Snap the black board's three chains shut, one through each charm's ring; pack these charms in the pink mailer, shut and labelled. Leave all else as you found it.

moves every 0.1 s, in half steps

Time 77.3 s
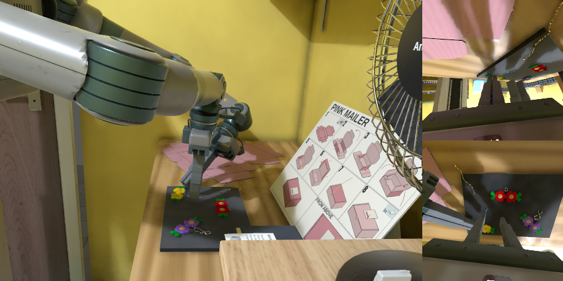C518 R495601443492600506488505401043e471521359 L486603458444559441573500431002e467536556

R518514532494594510500
R514516539494590510500
R508512533494564506500
hold
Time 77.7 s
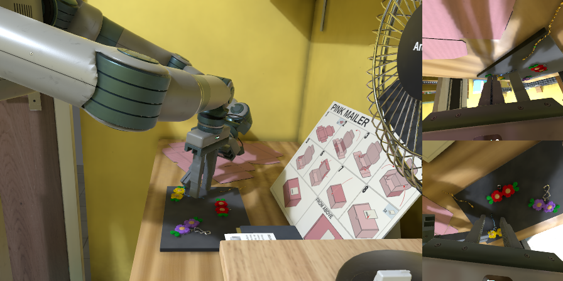C518 R497604448490599507444500417043e471525366 L486603458444559441573500431002e467536556

R500500504498512499500
hold
hold
hold
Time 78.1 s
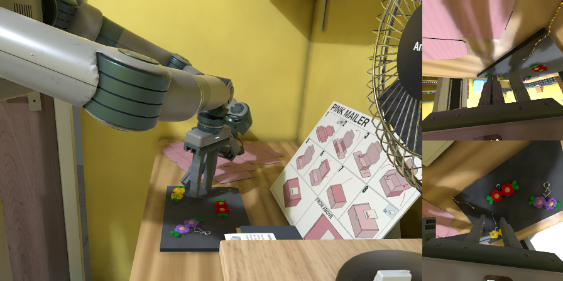C518 R497604449490599507442500419043e471525367 L486603458444559441573500431002e467536556

hold
hold
R508500495496478484471
R516502493489458468500
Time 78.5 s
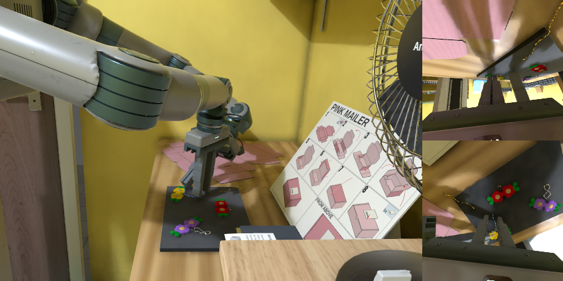C518 R498604448492600506444500417025e471525367 L486603458444559441573500431002e467536556

R521504489485442456500
R522506490480440455500
R517512492484454465500
R509516496489472479500
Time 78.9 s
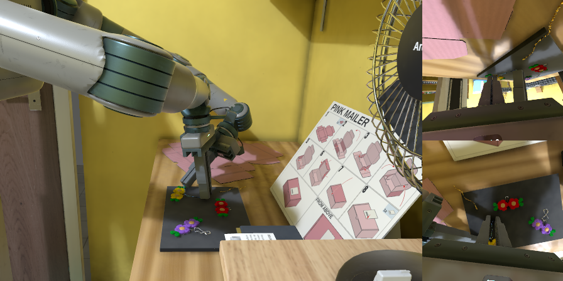C518 R502606447517598497476501403014e472520368 L486603458444559441573500431002e467536556

R502514497
hold
hold
hold
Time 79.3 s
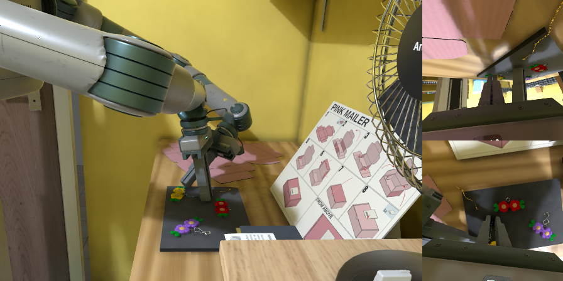C518 R502607447520598496479500402014e472521369 L486603458444559441573500431002e467536556

hold
hold
R499500497500500500486
hold
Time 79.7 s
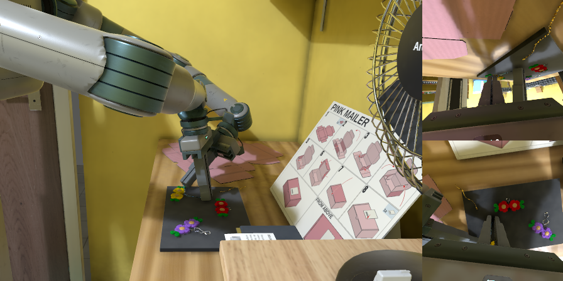C518 R502607447520598496479500402002e472521369 L486603458444559441573500431002e467536556

hold
hold
hold
hold
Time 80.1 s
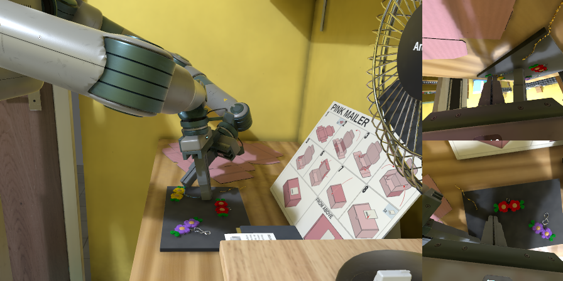C518 R502607447520598496479500402001e472520369 L486603458444559441573500431002e467536556

R505498496
R511496497
R511496497
hold
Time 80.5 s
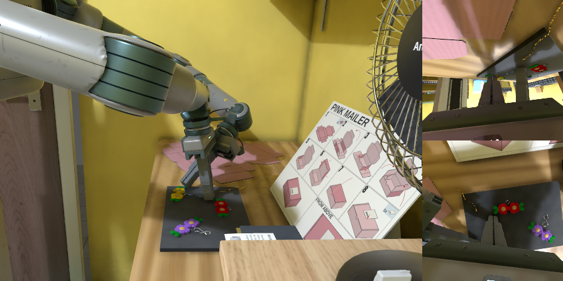C518 R504607447520598496479500402001e472520369 L486603458444559441573500431002e467536556

hold
hold
hold
R499498497501500498513
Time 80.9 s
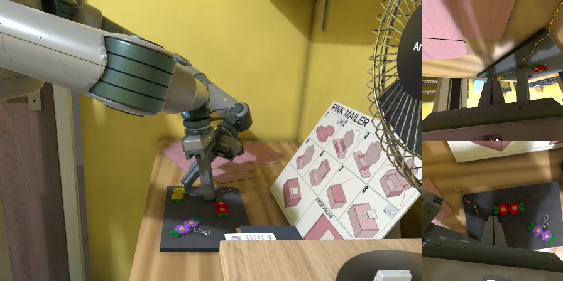C518 R504607447520598496479500402001e472520369 L486603458444559441573500431002e467536556

hold
hold
hold
R494498499502500508500
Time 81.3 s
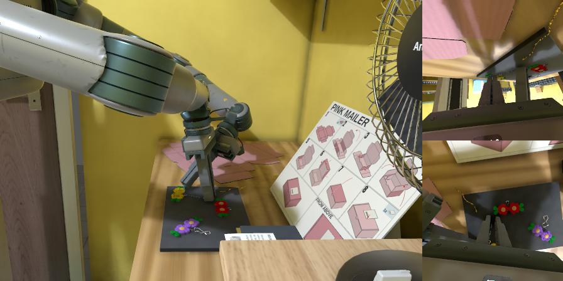C518 R504607447520598496479501402014e472520368 L486603458444559441573500431002e467536556

R487498502505500526500
R482496503507500542500
R477494503511500551500
R474496505511500547500
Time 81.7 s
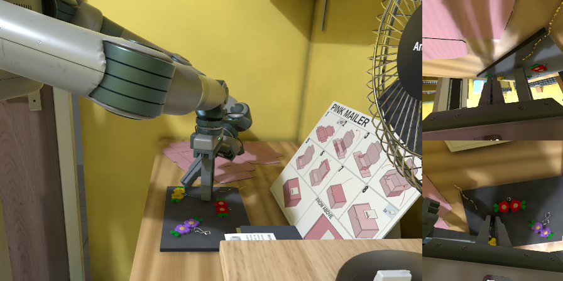C518 R501606447497600500479500402014e472521369 L486603458444559441573500431002e467536556

R471502506
R474506505
hold
R491502499
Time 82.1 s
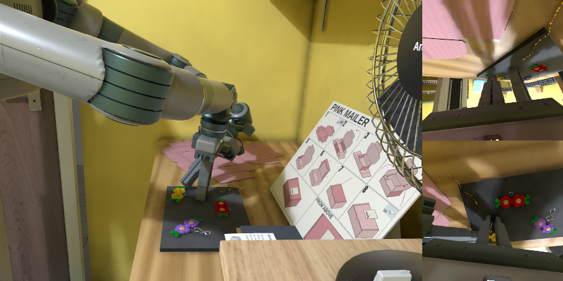C518 R498607448488599503479501402014e471524370 L486603458444559441573500431002e467536556

hold
hold
R496498500
R496496500
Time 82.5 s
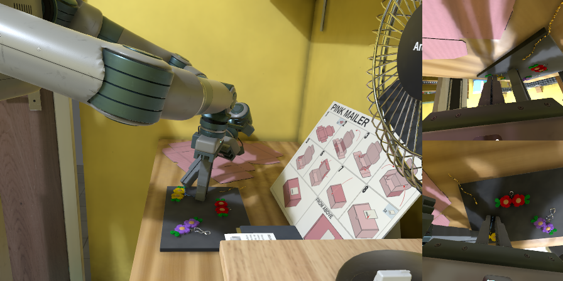C518 R498607448488599503479500402014e471524370 L486603458444559441573500431002e467536556

R496498500
R496502500
hold
hold
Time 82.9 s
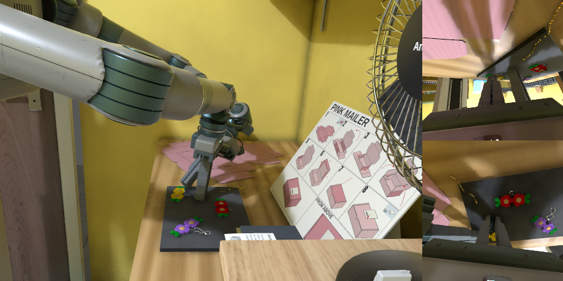C518 R498607448488599503479500402014e471524370 L486603458444559441573500431002e467536556

hold
hold
hold
hold
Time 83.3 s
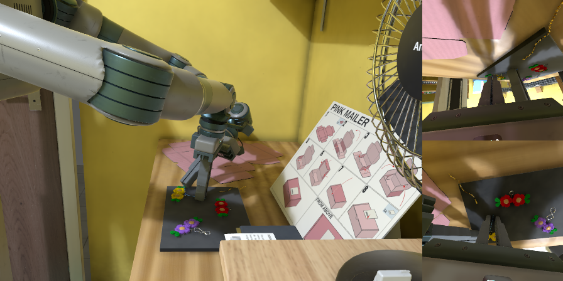C518 R498607448488599503479500402014e471524370 L486603458444559441573500431002e467536556

R497502498502500501497
hold
R498500499500500500497
hold
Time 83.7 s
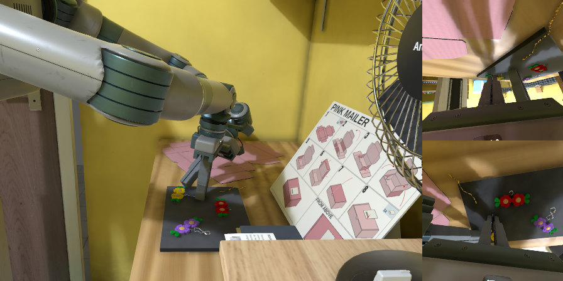C518 R498607448488599503479500402007e471524369 L486603458444559441573500431002e467536556

R497500501500500500497
hold
hold
hold
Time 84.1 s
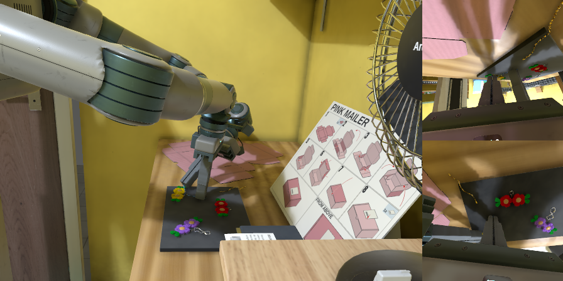C518 R498607448488599503479500402002e471524370 L486603458444559441573500431002e467536556

hold
hold
hold
R494498499508470491500 L498496496489520484500
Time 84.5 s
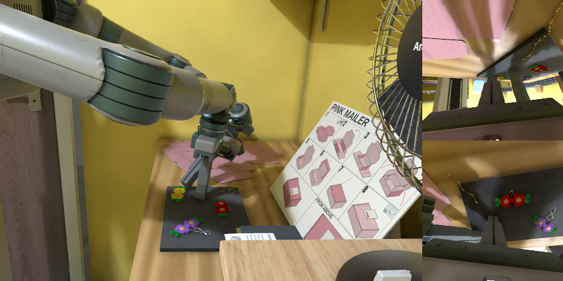C518 R498607448488599503479501402002e471524370 L486603458444559441572500431002e467536556

R490496497515442483500 L499494495478538468500
R489492495519420476500 L501492491468554457500
R490488494519414472500 L499492490464558455500
R489488495519412469500 L499494490461562456500
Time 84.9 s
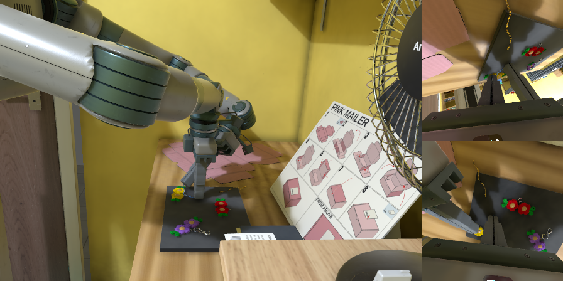C518 R496606448499599510524510404002e471523362 L486602457442562447546471416002e469536553

R489488495515412467500 L501494491459562456500
R489488495512412465500 L501496491458564458500
R489488495510412464500e495482455 L501496491455564459500
R489488495507414462500e495478457 L500498493455564459500
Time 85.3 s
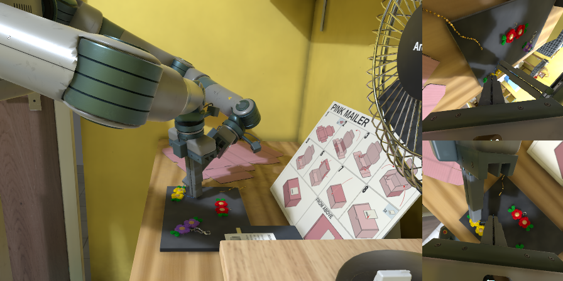C518 R495605447512597520571506429002e470521353 L487602456439564454503443418002e471538548

R489488495505414461500e494478459 L499498490454564460500
R489488495502416459500e494480464 L499498490453566462500
R489490495499416455500e494478464 L498498492452566464500
R489490495496418453500 L499500490449566464500
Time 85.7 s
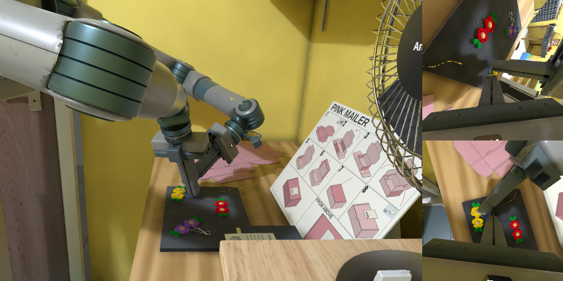C518 R493603447523593529595485472002e469517347 L487602455437566459461427443002e473540544

R489488495492418451500 L500500493448566466500
R488488497491420450500 L501500491447568468500
R489488495490426452500e496478479 L500500493450564470500
R490492497491448464500e498484487 L499498495466546479500
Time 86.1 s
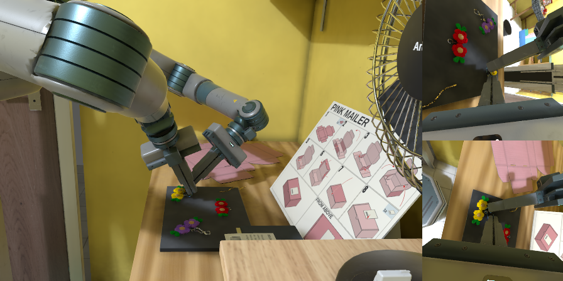C518 R492601446533587536591460512002e468513342 L487602454434566463436426481002e474543539

Re500490496
R496498500
L498498499498502499500
hold
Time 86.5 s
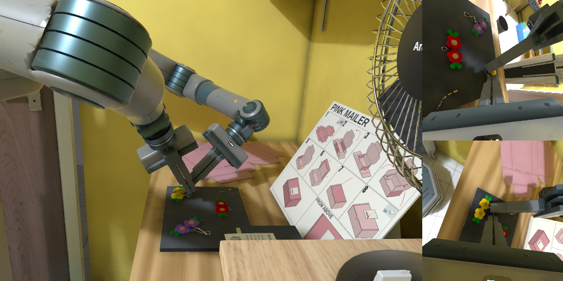C518 R492601446536585539585453523002e468512341 L487602453434566465431428494002e474543538

hold
hold
hold
hold
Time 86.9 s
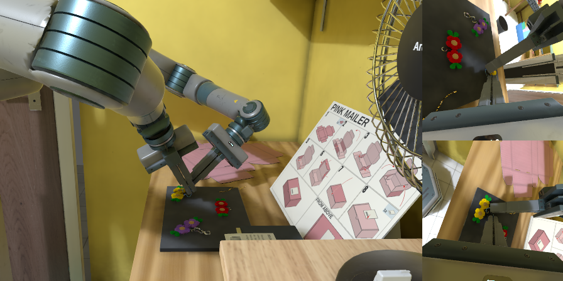C518 R492601446536585539585454523002e468512341 L487602453434566465431428494002e474543538

hold
hold
hold
hold
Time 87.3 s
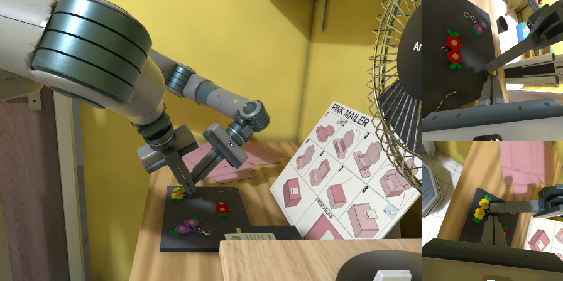C518 R492601446536585539586454523002e468512341 L487602453434566465431428494002e474543538

hold
R497498501493500496500 L498498499507500504500
R497496501486500492500 L498496499514500508500
R498496503481500489500 L498496499520500510500
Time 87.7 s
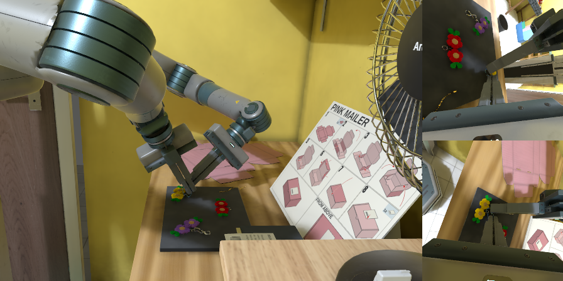C518 R492601446538586535584452525002e469511344 L487602453432566468433426491002e475543536

R499496502478500486500 L497494501522502511500
R496496502478500486500 L497494501523500509500
R496496502478500489500 L497494501520500510500
R495498501484500492500 L497496498515500507500
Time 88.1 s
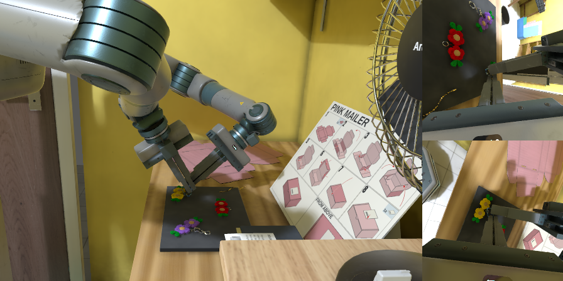C518 R491601447544587524581450531002e472509352 L487602453428565476438424482002e478541531

R493500503 L498496499
hold
R494502499
hold
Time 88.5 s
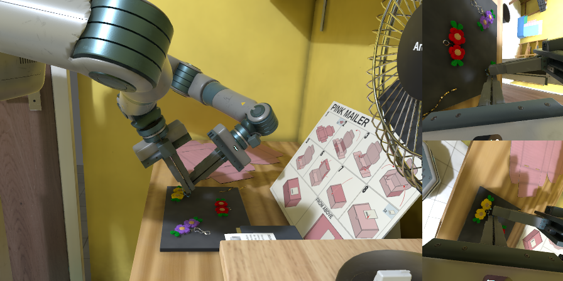C518 R491601447545587522580450533002e473509356 L487601454427565477438424480002e479541530

R495500497
hold
hold
hold
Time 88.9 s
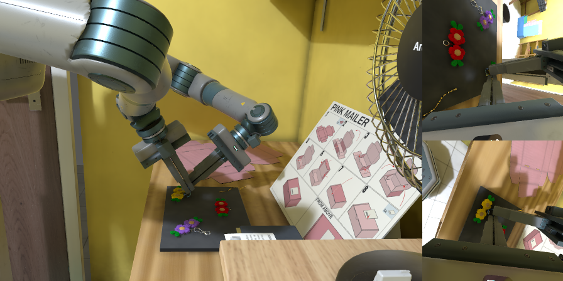C518 R491601447545587522580450533002e473509355 L487601453427565477438424480002e479541530

R499498497
R502496497
R503496495
hold
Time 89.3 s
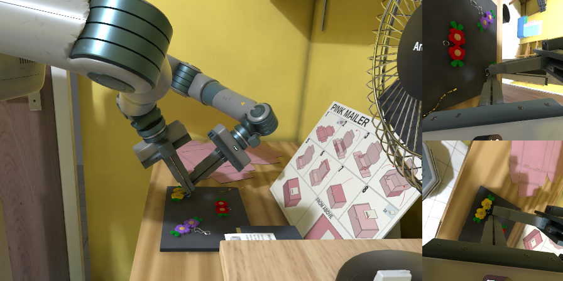C518 R491601447545587522580450533002e472509355 L487601453427565477438424480002e479541530

hold
hold
hold
R499496497501500498511
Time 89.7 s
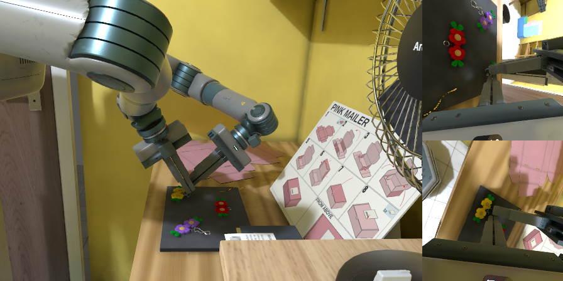C518 R491601446545587522580450533002e472509355 L487601453427565477438424480002e479541530

Re500496500
hold
hold
R497498498
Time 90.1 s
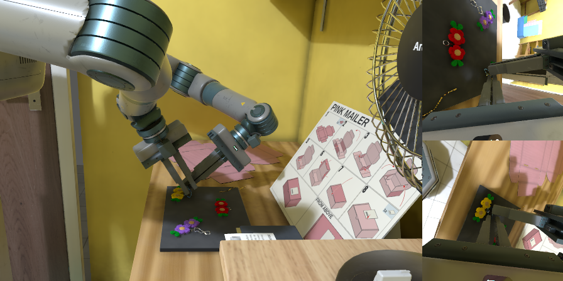C518 R491601446545586522580450533013e472508355 L487601453427565477438424480002e479541530

R493486489
R491474476 L499498497502500497500
R488470458 L504494498512500484500
R488474443 L510490499521498469500
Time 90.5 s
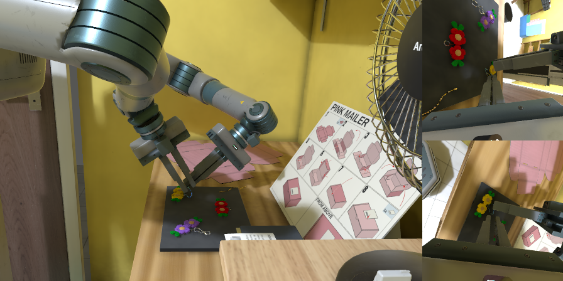C518 R490598443545586522580450533013e472506351 L488601453429567479437426479002e479540530

R488480434e484474434 L513490498530498458500
R489482430 L513494494535496451500
R489482430 L511500493536496449500
R488482432 L512504491536496449500
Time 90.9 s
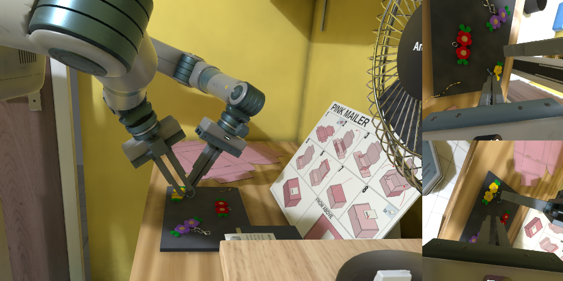C518 R489595432545586522580450533013e469502340 L490601453449586492421450466002e482533532

R488482432 L512506491534496448500
R488482432e471476436 L512508491534496448500
R487482433e471472440 L511520493533496450500
R487484441e472474446 L509530494528496454500
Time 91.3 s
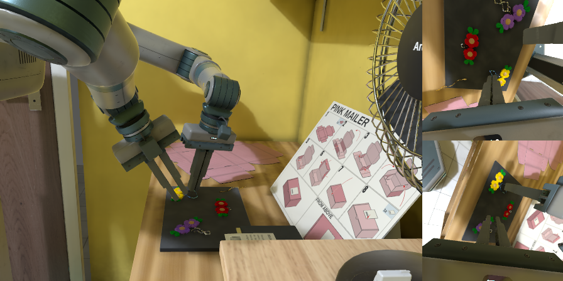C518 R487592419545586522580450533013e464499329 L492604451480597512411487456002e485529527

R490488459e479484461 L505526496520498468500
R494494480e488492477
Re496496491
L499500502501500498500
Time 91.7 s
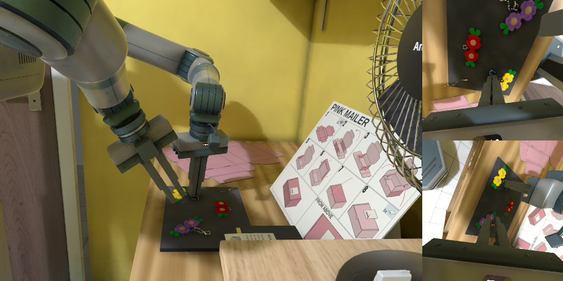C518 R486591415545586523580450533013e461497324 L493606451491598518411500455002e486529522

hold
hold
hold
R498498499
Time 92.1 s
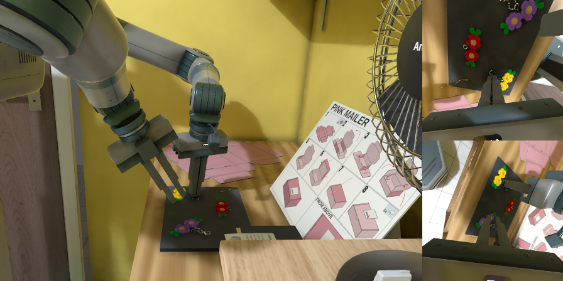C518 R486591415545586522580450533013e461497324 L493606451491598518411500455002e486529522

hold
hold
hold
L498498499500500500511
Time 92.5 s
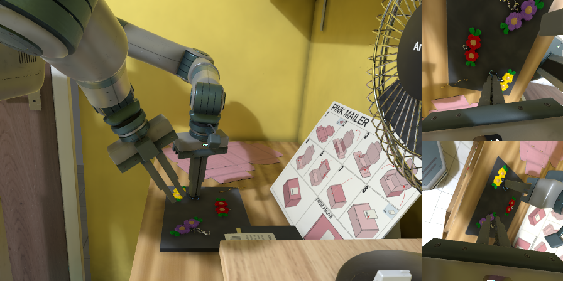C518 R486591415545586522580450533013e461497324 L493606451491598518411500455002e486529522

hold
hold
hold
hold
L499482497
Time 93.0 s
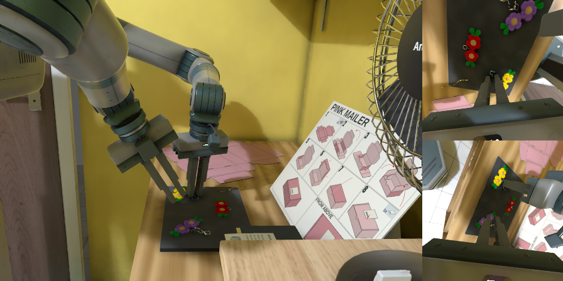C518 R486591415545586522580450533013e461497324 L493606451491598518411500455013e486529522

L501464494
L501460494
hold
hold
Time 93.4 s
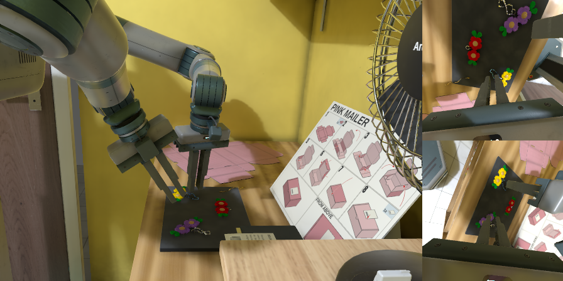C518 R486591415545586522580450533013e461497324 L494601450491598518411500455013e487527521

hold
hold
hold
R511502505504506509535 L515498518495532501500
R525506508506510520500 L533498539488564500500
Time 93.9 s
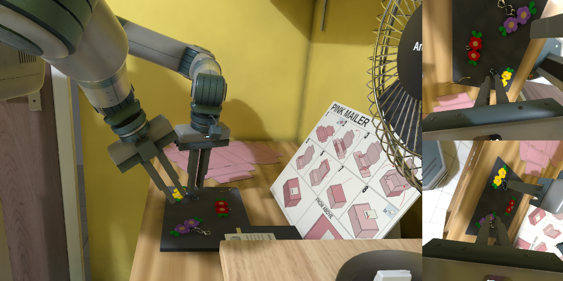C518 R486591415544587522581451532031e461496324 L494601450491598518409500459013e487526522

R537508516509512527500 L545498553486588501500
R541508520510514530500 L547498557487596499500
R544508524507514530500 L548498552490598497500
R545510525507514530500 L545496549493598496500
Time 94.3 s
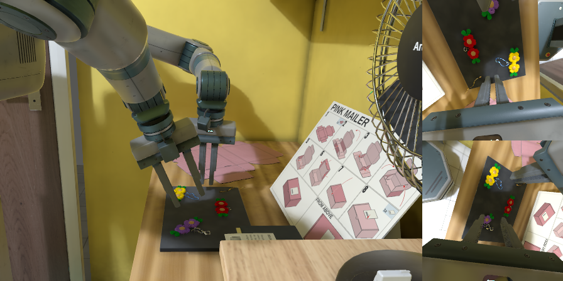C518 R493593418531592524590464523048e463493327 L502601459500599513401499511013e485522533

R547510526507514530500 L543496545499600495500e489468549
R551512528505514531500 L543494545500600493500e489464545
R552512529504516533500 L542492542502600492500
R554514530502516532500 L541492541505598491500
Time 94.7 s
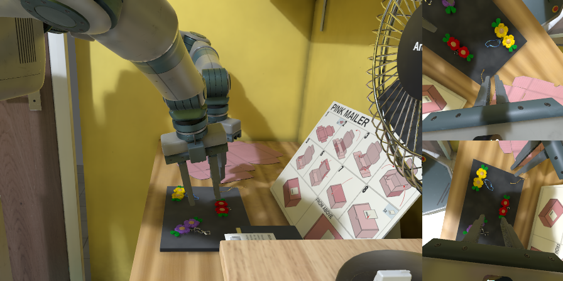C518 R502595423515596524597481514048e467491335 L510600467510599509423502564013e483516542

R555516533502518532500 L539492540508598491500
R551516531500516531500 L535492535511592490500
R535510524501512522500 L525492524510566492500
L512494512505536496500
